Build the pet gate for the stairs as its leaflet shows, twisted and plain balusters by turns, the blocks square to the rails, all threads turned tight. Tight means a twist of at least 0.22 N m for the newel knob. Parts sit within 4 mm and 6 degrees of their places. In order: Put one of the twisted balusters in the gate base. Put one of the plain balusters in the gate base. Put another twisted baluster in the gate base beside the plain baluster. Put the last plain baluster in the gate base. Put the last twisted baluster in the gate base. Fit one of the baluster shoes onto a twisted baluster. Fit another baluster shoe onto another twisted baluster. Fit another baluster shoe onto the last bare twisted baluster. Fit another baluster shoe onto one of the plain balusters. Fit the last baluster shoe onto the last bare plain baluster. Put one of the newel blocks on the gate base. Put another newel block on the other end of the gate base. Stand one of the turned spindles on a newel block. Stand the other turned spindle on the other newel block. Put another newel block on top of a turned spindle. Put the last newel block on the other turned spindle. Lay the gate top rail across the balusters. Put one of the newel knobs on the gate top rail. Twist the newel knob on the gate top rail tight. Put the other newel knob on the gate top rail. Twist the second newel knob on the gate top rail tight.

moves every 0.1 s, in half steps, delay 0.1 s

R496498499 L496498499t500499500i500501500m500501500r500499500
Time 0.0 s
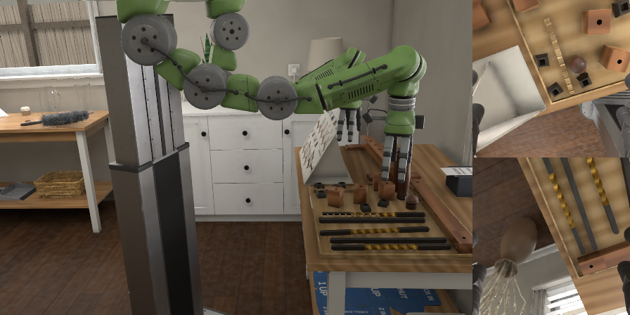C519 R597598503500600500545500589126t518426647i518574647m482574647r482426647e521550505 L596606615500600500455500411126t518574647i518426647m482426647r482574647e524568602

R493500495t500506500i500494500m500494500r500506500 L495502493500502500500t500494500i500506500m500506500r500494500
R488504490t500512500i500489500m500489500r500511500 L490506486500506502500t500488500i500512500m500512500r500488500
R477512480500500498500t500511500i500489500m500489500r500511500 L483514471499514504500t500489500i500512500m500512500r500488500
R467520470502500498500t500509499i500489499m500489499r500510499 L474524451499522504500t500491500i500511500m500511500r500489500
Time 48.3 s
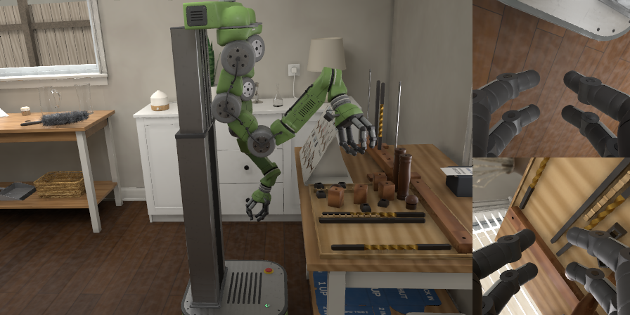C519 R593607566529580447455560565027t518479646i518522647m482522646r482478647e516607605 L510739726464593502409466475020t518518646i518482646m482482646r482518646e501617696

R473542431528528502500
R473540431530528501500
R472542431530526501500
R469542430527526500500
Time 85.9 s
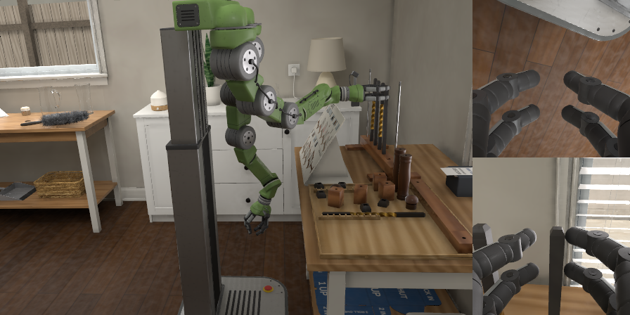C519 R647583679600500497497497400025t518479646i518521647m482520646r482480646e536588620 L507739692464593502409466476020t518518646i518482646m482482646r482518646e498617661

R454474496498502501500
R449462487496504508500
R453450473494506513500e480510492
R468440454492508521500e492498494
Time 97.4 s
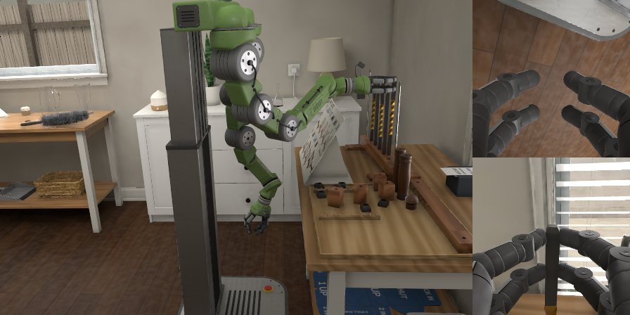C519 R648572661600500497497500400006t518491646i518513646m482511646r482489646e534596610 L507739692464593502409466476020t518518646i518482646m482482646r482518646e498617661

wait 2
Rt500526484i500460473m500460471r500538474
hold
R497496497
R496496495
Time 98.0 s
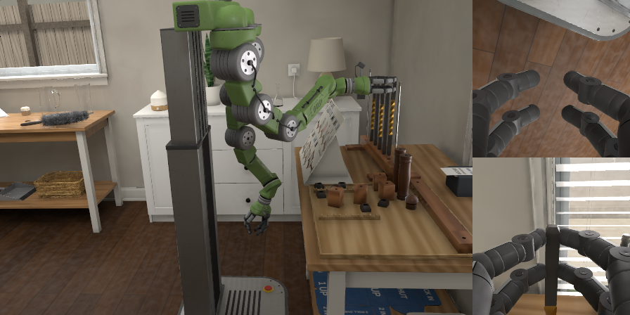C519 R648572660600500497497500400006t518491646i518513646m482511646r482489646e534596609 L507739692464593502409466476020t518518646i518482646m482482646r482518646e498617661

hold
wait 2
R497496499
R496496501
R495496504498500501500
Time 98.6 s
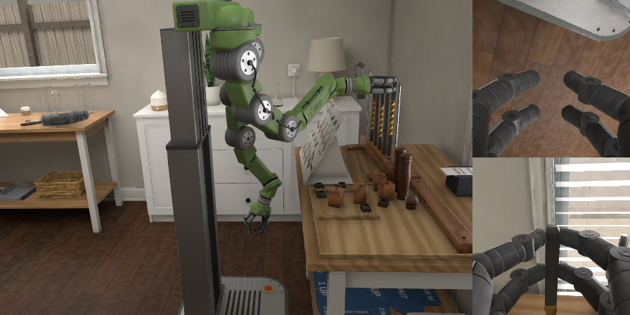C519 R648572660600500497497500400006t518491646i518513646m482511646r482489646e534596609 L507739692464593502409466476020t518518646i518482646m482482646r482518646e498617661

R493498504496500499500
R493500504494500500500
R492506502
R496510501
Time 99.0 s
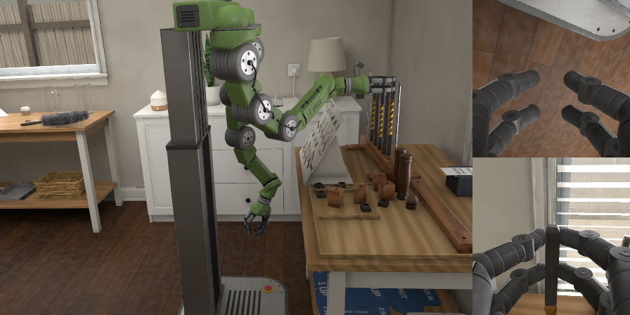C519 R647572661600500497497497400006t518491646i518513646m482511646r482489646e534596610 L507739692464593502409466476020t518518646i518482646m482482646r482518646e498617661

R497518499
R497524499
R497528497
R497528499
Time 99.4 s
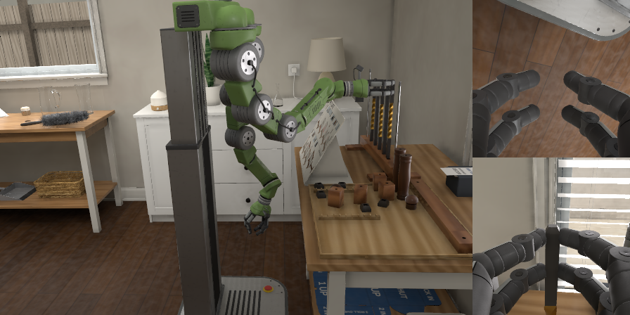C519 R647576662600500497497497400006t518491646i518512645m482511646r482489646e533597609 L507739692464593502409466476020t518518646i518482646m482482646r482518646e498617661

R497524499
R497516499500500500500
R497508497
R497502497
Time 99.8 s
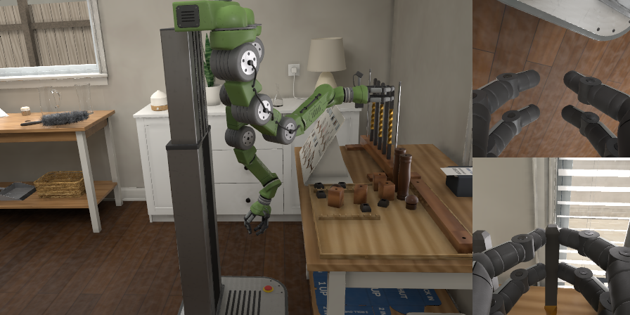C519 R647581662600500497497496400006t518491646i518512645m482511646r482489646e532598609 L507739692464593502409466476020t518518646i518482646m482482646r482518646e498617661

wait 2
R497498499
hold
R497500499
R497502499
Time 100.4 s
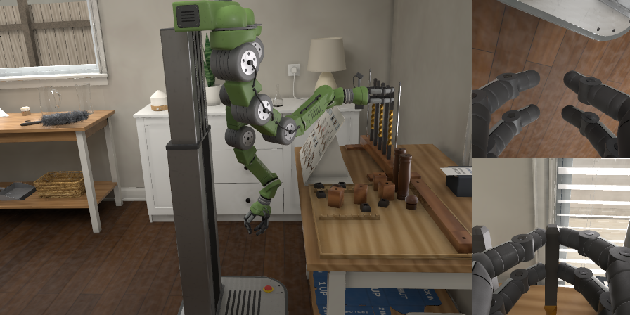C519 R647582662600500497497496400006t518491646i518512645m482511646r482489646e532599609 L507739692464593502409466476020t518518646i518482646m482482646r482518646e498617661

hold
R497500497
hold
hold
hold
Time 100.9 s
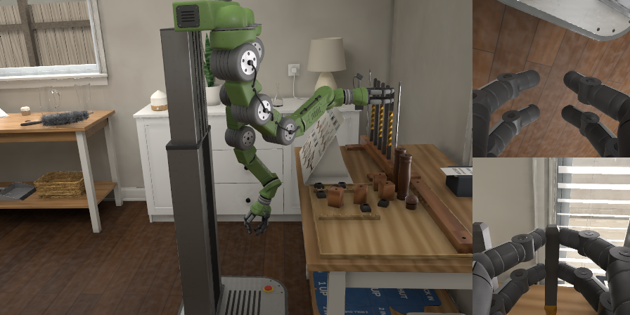C519 R647583662600500497497496400006t518491646i518512645m482511646r482489646e532599608 L507739692464593502409466476020t518518646i518482646m482482646r482518646e498617661

Rt500514493i500478489m500477488r500521490
Rt500499500i500499500m500499500r500501500
Ri500501500m500501500r500499500
Rt500499500i500501500m500501500r500499500
Rt500499499i500501499m500501499r500499499
Rt500498499i500502499m500502499r500498499
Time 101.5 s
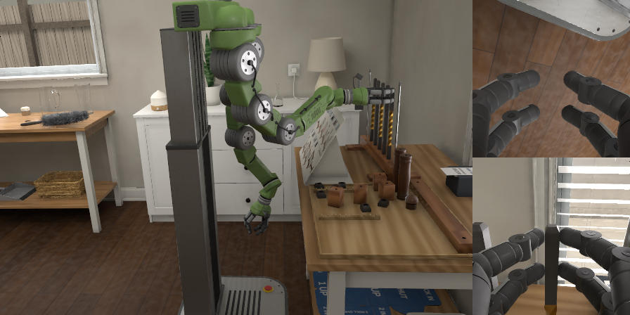C519 R647583662600500497497496400011t518488646i518515646m482513647r482486646e532599608 L507739692464593502409466476020t518518646i518482646m482482646r482518646e498617661

Rt500491500i500509500m500509500r500491500
Rt500485501i500515501m500515501r500486501
Rt500486501m500514501r500487501
Ri500507500
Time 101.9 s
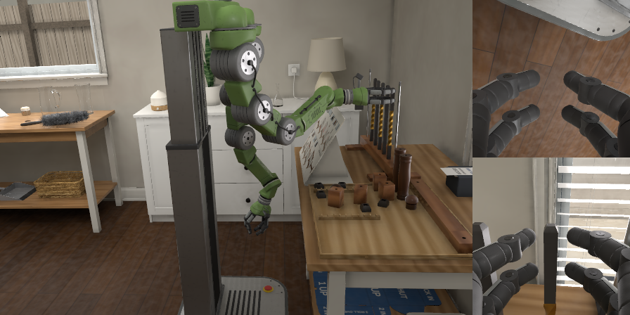C519 R647583662600500497497496400033t518476646i518525646m482523647r482476646e532599608 L507739692464593502409466476020t518518646i518482646m482482646r482518646e498617661

Ri500503500
hold
R494496500
R489494499
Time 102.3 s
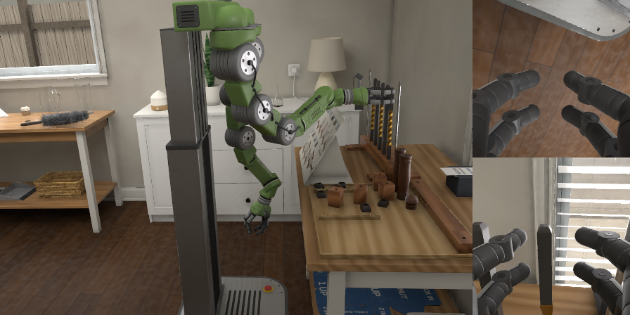C519 R647583662600500497497496400043t518471647i518529646m482529647r482471647e532599608 L507739692464593502409466476020t518518646i518482646m482482646r482518646e498617661

R479488499
R466482499
R455474498498500501500
R449466498497496503500
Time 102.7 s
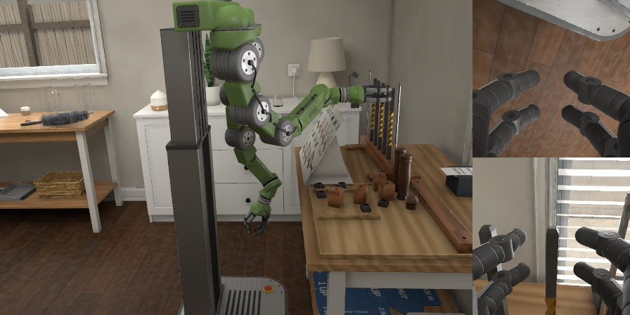C519 R641580662600500497497496400043t518471647i518529646m482529647r482471647e530600608 L507739692464593502409466476020t518518646i518482646m482482646r482518646e498617661

R454462494497492505500
R461460492496490508500
R474462492494490508500
R485470492496492506500
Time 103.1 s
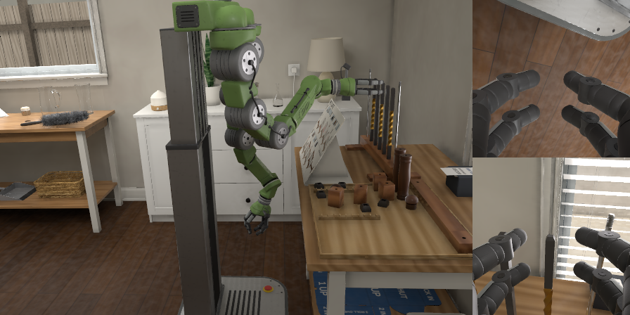C519 R633573661600505503503493400043t518471647i518529646m482529647r482471647e525601605 L507739692464593502409466476020t518518646i518482646m482482646r482518646e498617661

R492482494499494504500
hold
hold
hold
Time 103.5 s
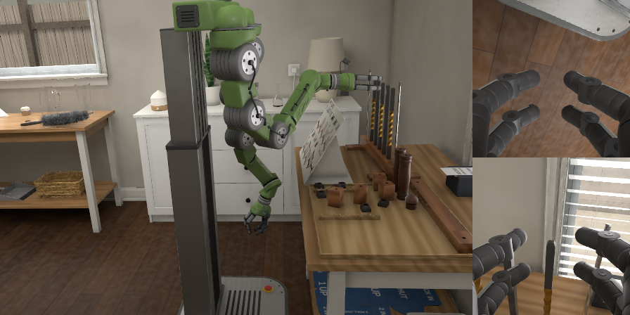C519 R631570661599508507507492401043t518471647i518529646m482529647r482471647e525601604 L507739692464593502409466476020t518518646i518482646m482482646r482518646e498617661

hold
hold
hold
R499500496
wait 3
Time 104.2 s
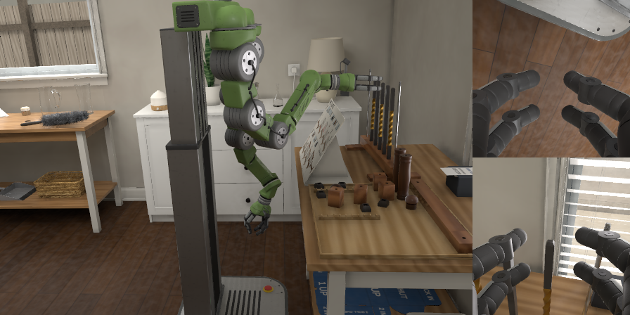C519 R631570660599508506507492401043t518471647i518529646m482529647r482471647e525601604 L507739692464593502409466476020t518518646i518482646m482482646r482518646e498617661

hold
B499506509
B498517525
B496530543
B494539556
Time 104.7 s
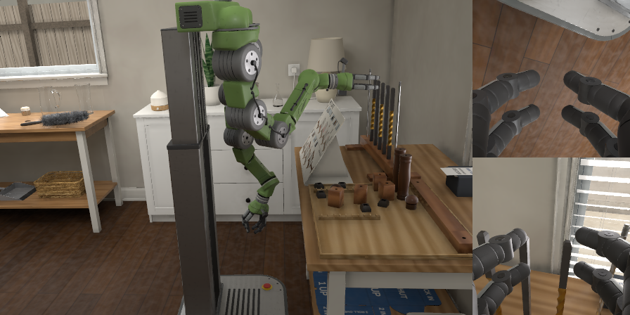C519 R629570670599508511512493401043t518471647i518530646m482529647r482471647e525601608 L504739697464593501411466471020t518518646i518482646m482482646r482518646e496617664

B492544562
B493542560
R495496497 B494536551
B496525536
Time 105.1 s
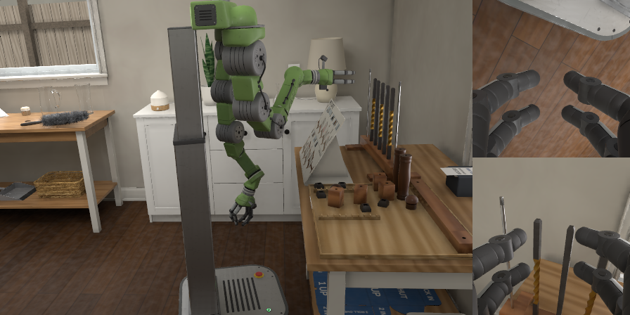C519 R616570717596508528529491405043t518471647i518530646m482529647r482471647e525601634 L488740719465593493417466456020t518518646i518482646m482482646r482518646e487617684

B498512518
hold
hold
hold
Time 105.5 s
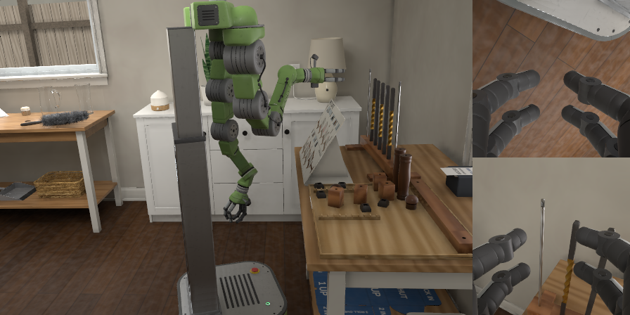C519 R611570726594508533533492406043t518471647i518530646m482529647r482471647e524601643 L483739723465593492419466452020t518518646i518482646m482482646r482518646e482617690

hold
hold
hold
hold
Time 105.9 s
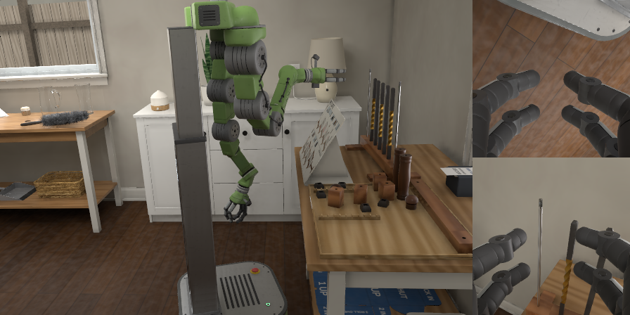C519 R612570726594508533533492406043t518471647i518530646m482529647r482471647e524601643 L484739723465593492419466452020t518518646i518482646m482482646r482518646e483617691

hold
hold
hold
R502496494504502500500
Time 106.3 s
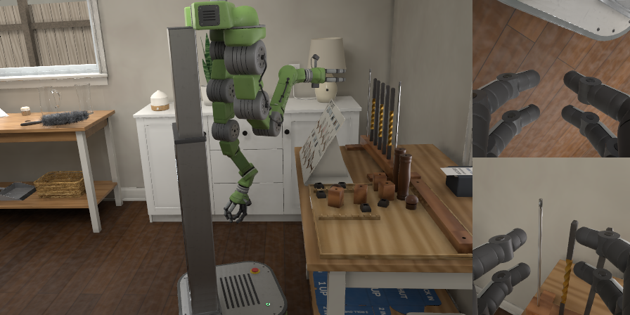C519 R612570726594508533533492406043t518471647i518530646m482529647r482471647e524601643 L484739723465593492419466452020t518518646i518482646m482482646r482518646e482617691

R505492486508504502500
R515486471516508503500
R522480459522512503500
R530474449528516505500
